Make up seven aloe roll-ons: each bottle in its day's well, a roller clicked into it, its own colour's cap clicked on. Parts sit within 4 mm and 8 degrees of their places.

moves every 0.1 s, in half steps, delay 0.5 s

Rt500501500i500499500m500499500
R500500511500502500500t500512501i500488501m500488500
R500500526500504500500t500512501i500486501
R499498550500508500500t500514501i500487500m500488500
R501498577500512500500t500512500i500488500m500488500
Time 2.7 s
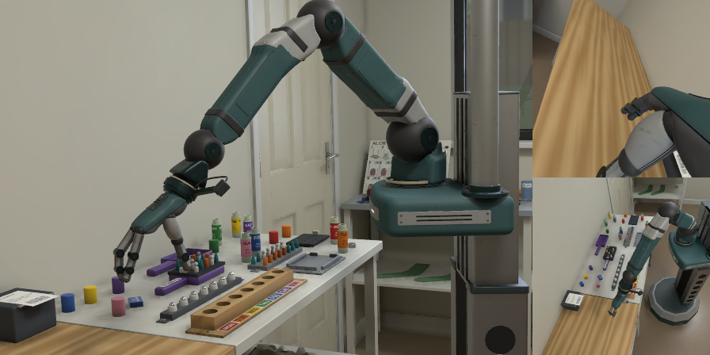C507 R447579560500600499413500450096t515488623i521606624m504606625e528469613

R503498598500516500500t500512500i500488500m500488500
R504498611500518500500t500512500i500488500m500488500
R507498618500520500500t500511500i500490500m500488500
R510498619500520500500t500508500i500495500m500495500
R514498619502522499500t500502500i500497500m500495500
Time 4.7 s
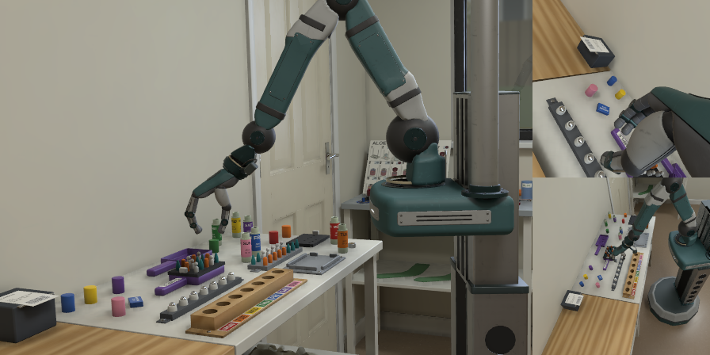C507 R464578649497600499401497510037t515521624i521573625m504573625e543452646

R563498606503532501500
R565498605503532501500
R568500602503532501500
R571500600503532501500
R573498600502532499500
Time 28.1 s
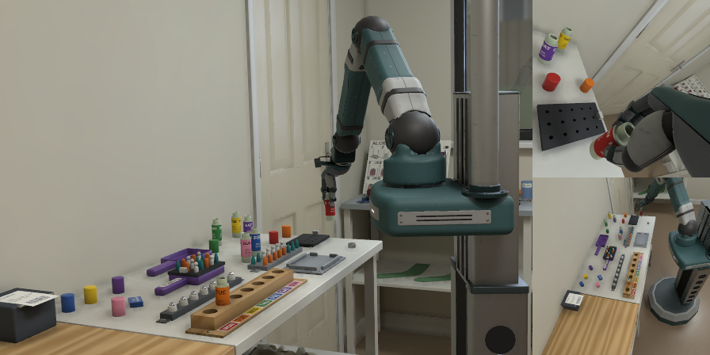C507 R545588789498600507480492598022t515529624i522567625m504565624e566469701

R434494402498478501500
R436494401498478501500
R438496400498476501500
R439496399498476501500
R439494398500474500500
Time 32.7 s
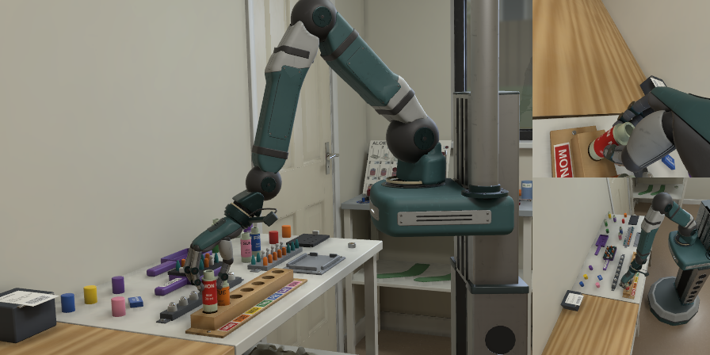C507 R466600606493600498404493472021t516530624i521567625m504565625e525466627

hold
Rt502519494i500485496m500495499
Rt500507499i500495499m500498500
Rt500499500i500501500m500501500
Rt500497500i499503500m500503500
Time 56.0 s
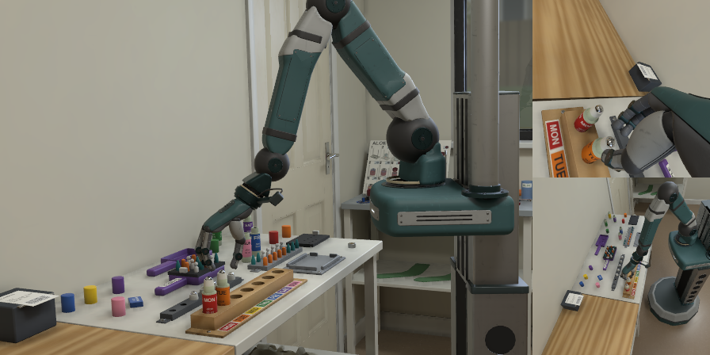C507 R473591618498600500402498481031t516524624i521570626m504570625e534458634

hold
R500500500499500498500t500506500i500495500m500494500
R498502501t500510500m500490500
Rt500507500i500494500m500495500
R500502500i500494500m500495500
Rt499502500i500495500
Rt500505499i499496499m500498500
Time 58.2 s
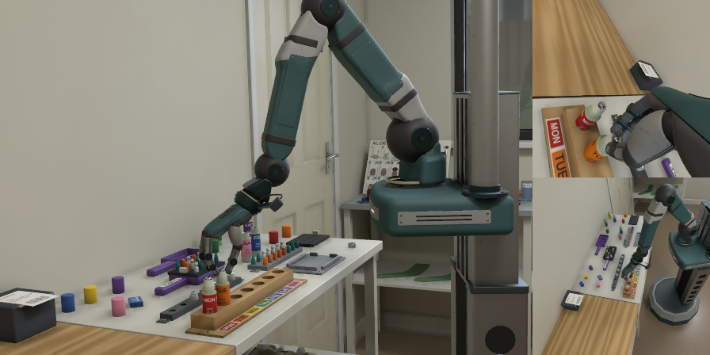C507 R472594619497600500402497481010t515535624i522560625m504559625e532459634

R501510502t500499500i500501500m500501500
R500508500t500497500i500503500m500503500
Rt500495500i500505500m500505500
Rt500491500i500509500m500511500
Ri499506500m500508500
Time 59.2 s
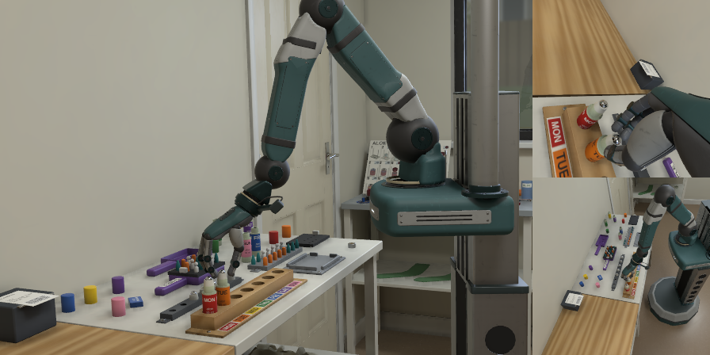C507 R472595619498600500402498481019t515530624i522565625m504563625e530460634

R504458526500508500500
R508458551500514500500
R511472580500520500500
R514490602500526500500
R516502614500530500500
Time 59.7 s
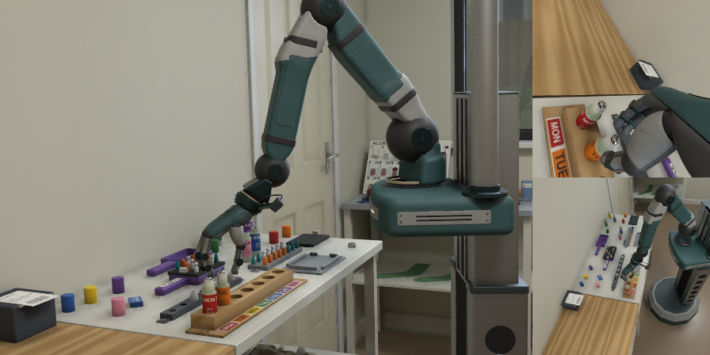C507 R472593619498600500402497481036t515521624i521572626m504572625e531460634

R517506616500532500500
R518506618502532499500
R519506622502532499500
R519506620503532501500
R519506620501532502500
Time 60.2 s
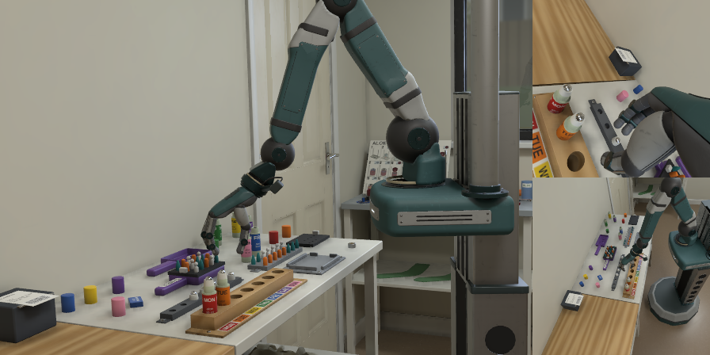C507 R475586636497600499400497498037t515520624i521573626m504573625e540454641

R519506622503532501500
R518506622503532501500
R519506622503532501500
R521508621503530501500
R521506621503528501500
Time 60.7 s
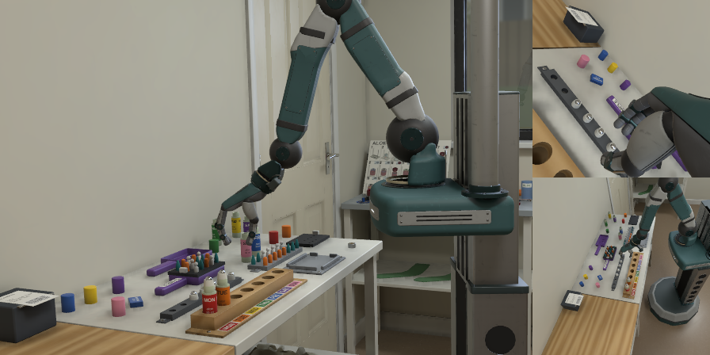C507 R480588664497600500403497526037t515520624i521573626m504573625e541454652

R521506621503528501500
R521506621503528501500
R521506619503526501500
R521506619502524499500
R521506619502522499500
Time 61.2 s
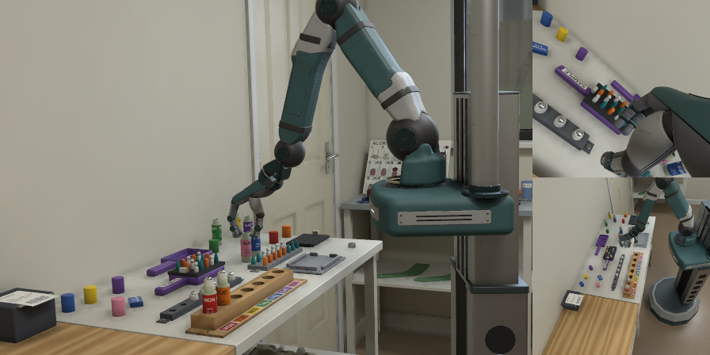C507 R483589691496600501413496549037t515520624i521573626m504573625e541456664

R521506619503522501500
R521506619503520501500
R522506616503520501500
R522504616503518501500
R522506616502518499500
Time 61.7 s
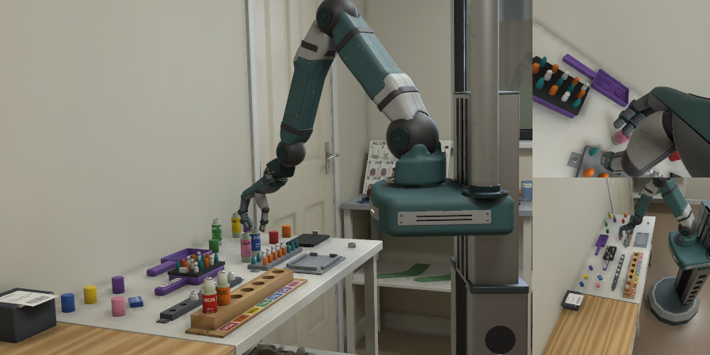C507 R489591723496600503428495569037t515520624i521573626m504573625e542460676

R522508616500516500500
R521510615502516499500
R520512613503514501500
R520514613502514499500
R520516613500512500500
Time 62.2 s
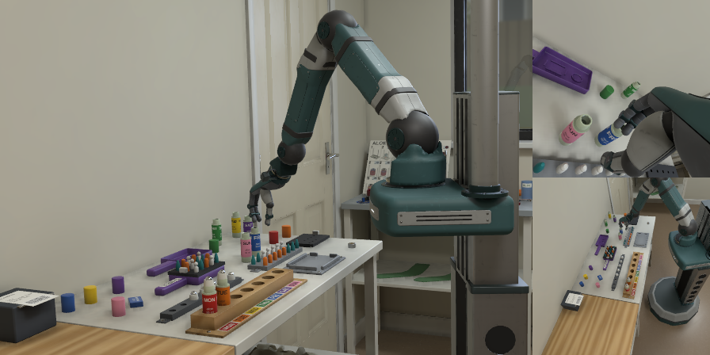C507 R493592752496600505441494580037t515520624i521573626m504573625e544467689

R519518611502512499500
R518520603503510501500
R514528583503508501500
R510534561503506501500
R505534534
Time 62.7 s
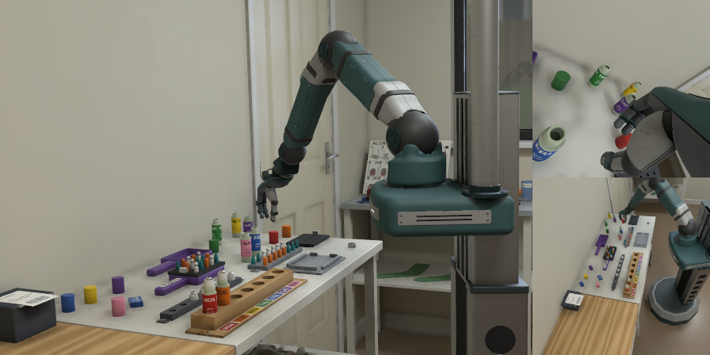C507 R498595781497600505452494587037t515520624i521573626m504573625e545478702

R503526514
R503514503500500500500
hold
hold
hold
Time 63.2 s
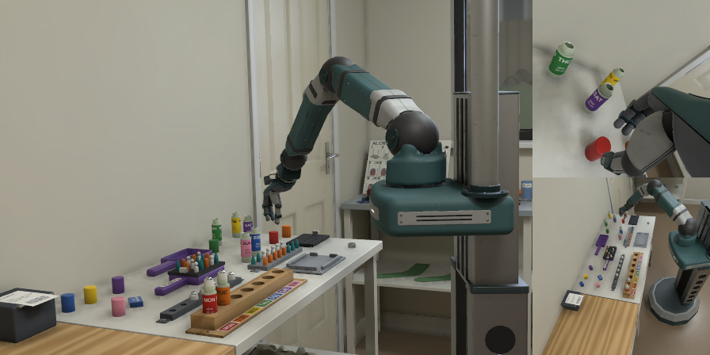C507 R501602803497600506458494591037t515520624i521573626m504573625e547494713

R497508499
R496520500
R496534502503500501500
R498538501
R500532500
R500520500
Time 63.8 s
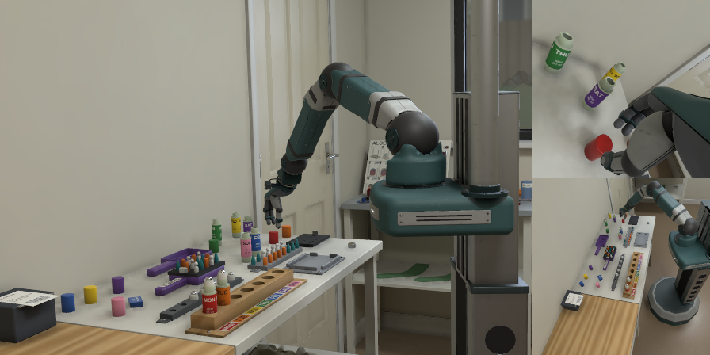C507 R502605804497600506459494591037t515520624i521573626m504573625e546497715

R500510500
hold
hold
hold
R502500499t501505500i500494500m500495500
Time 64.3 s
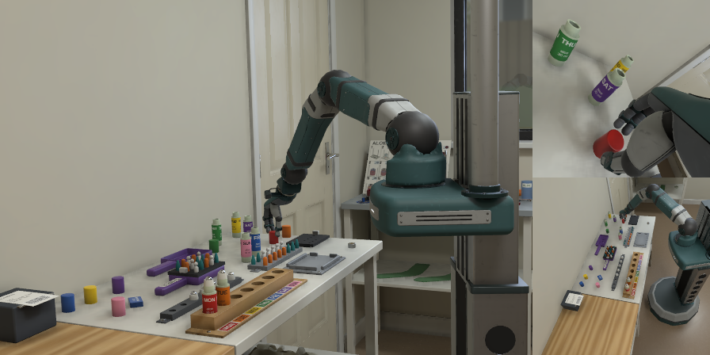C507 R501612804497600507458493591037t515520624i521573626m504573625e545502717

R501502497
Rt500505500i500494500m500495500
Rt500504500m500497500
Rt500502500i500497499m500499500
Rt501510498i499492498m500497499
R500498500t502519495i499487496m500495498
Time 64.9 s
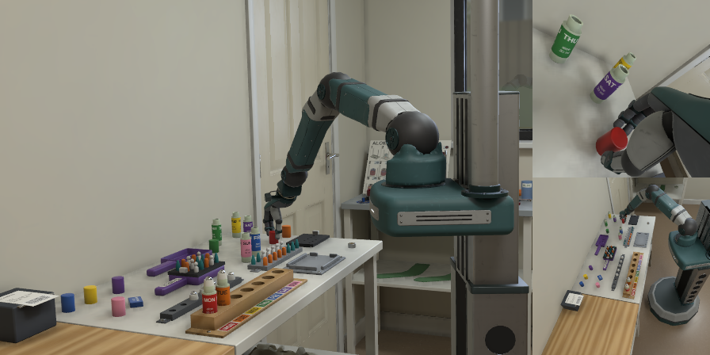C507 R501614804497600507458492591032t515523624i521570626m504570625e545503717

R500486500t502521493i499485495m500494497
R500466500t502522493i499483495m501494498
R500440500t502520494
R499420498
R496416480497498499500t502518495i500486496m500496499
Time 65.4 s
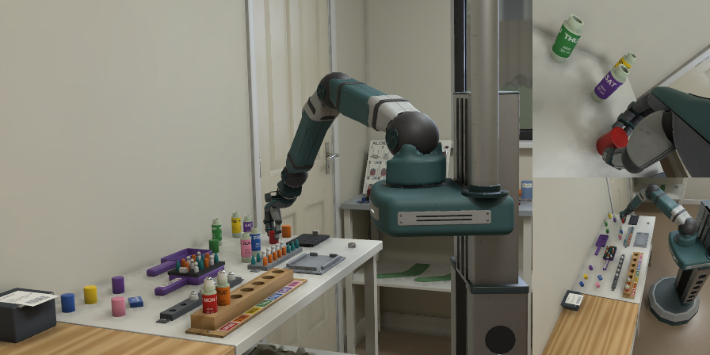C507 R501614803497600507458493591024t515527624i521566625m504565625e545503717

R493428455497496499500t502514497i500489497m500497500
R487446425500492500500t502509498i500491498m500499500
R482464404500490500500t502507498i499493498
R480474392499488498500t501505499i499495499m500500499
R478480388497488499500t501504499m500501500
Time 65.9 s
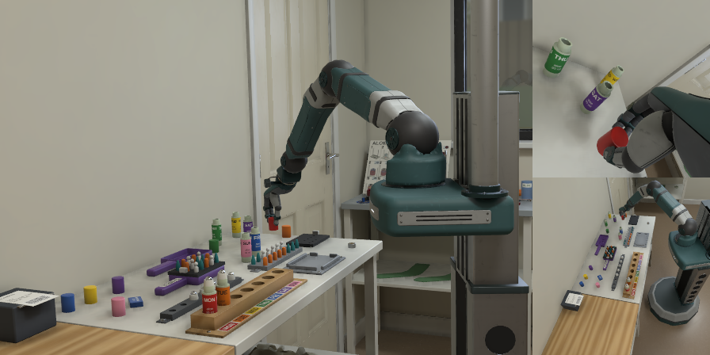C507 R501601803497600507458492591022t515528624i521565626m504564624e546496714

R477482386497486499500t501504499i500496499
R477486386498486501500t501506499i500494499
R477490386500484500500t501508498i500493498m500498499
R477492386500484500500t501510498i500492498
R477494386497484499500
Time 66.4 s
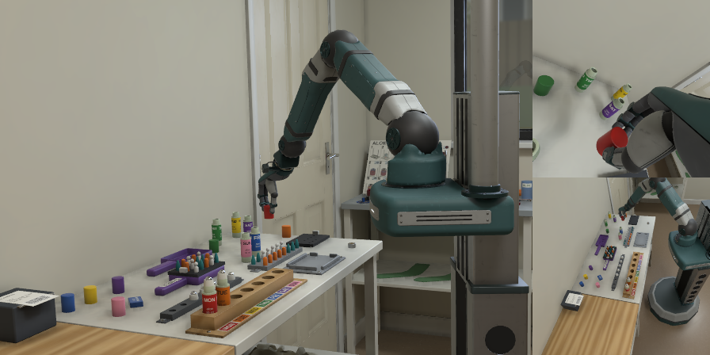C507 R498589782497600506451493587024t515526624i521566626m504565624e547478702

R477494386497482499500t501510498m500498500
R476496384497480499500
R475496385498480501500
R475494385498480501500t501508498i499493498m500499500
R476494384498478501500t501506499i499495498
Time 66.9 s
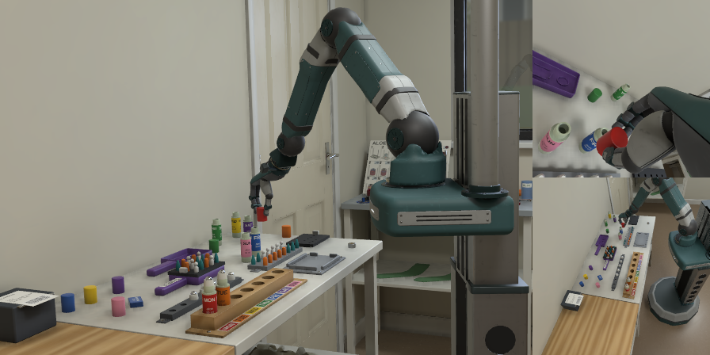C507 R493586753496600506440493580023t515526624i521565626m504565624e546465689

R476494382500476500500t501504499m500501500
R476496384500474500500i500496499
R476496384497474499500t501507499i500494499m500499500
R476494382497474499500t501511497i500492498m500497499
R476494382498472501500t502516496i499488497m500496499
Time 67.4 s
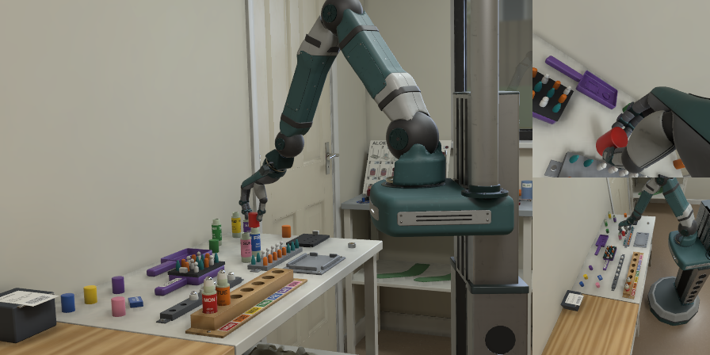C507 R487585724495600505427493568023t515526624i521565626m504565625e546458676

R476494382498470501500t502513497i499490497m500497499
R476496382498470501500t501511497i499491497m500498499
R475494381498470501500t501509498i500492498
R475494381498468501500t501508498i500493498m500499499
R475494381498468501500m500499500
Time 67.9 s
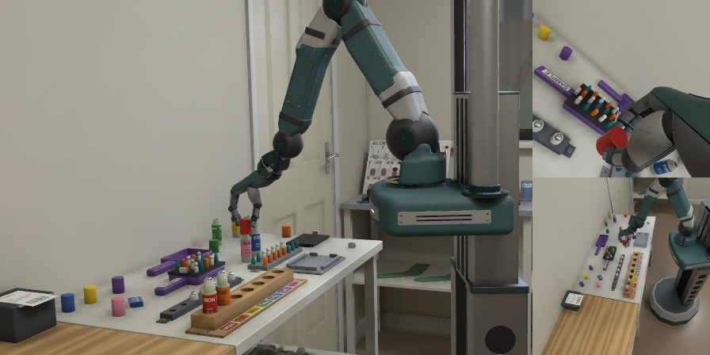C507 R482583695495600503414494550023t515527624i521566626m504564625e546454664

R475496381498468501500t501509498i499492498
R477496380498468501500t501511498i499491498
R477494380498468501500t501512497m500498499
R478494377498468501500t501510497
R479494379498470501500t501508498i500493498m500499499
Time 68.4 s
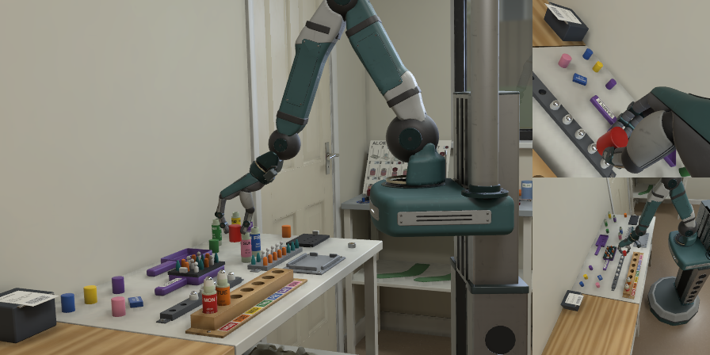C507 R477582666494600502403494525023t515527624i521565625m504564624e546452653

R477496380498470501500t501506499i500494498m501500500
R478496382498472501500t501507499i500493498
R480500387497474499500t502511498i500491498m500498500
R483506401497478499500t502513497
R485514422498484501500i499490497m500497499
